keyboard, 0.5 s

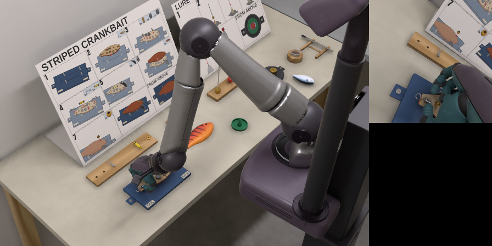R -116 1382 1084, -1 100 -3, -67 2 74, 8, tips 18 30 107, 18 64 108, 7 44 70, -10 39 61, -21 39 55. Base. Camera 1408, 0 71 70, 100 -1 0

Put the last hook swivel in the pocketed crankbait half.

> d1 r12 s2 middle -1 -1 3 ring 0 1 5 little -1 -1 3
